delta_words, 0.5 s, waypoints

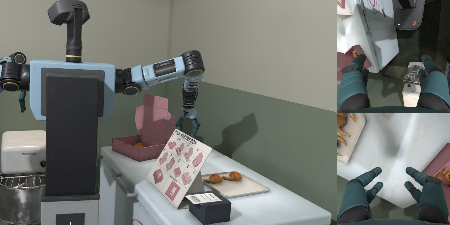R 126 420 1860, 5 99 13, -93 0 37, 49, tips 19 -33 131, 19 33 131, -19 33 132, -19 -33 131. L -610 304 1744, 38 92 8, -90 39 -20, 112, tips 19 66 131, 19 -66 131, -19 -66 131, -19 66 131. Base. Camera 612, 1 17 99, 100 -6 0

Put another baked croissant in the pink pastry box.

R right 111 down 57 near 153 tipnear 5 cw 34 tipleft 4t500499500i500500500m500500500r500500500 L right 0 tipaway 0t500500500i500501500m500501500r500500500 B500500500
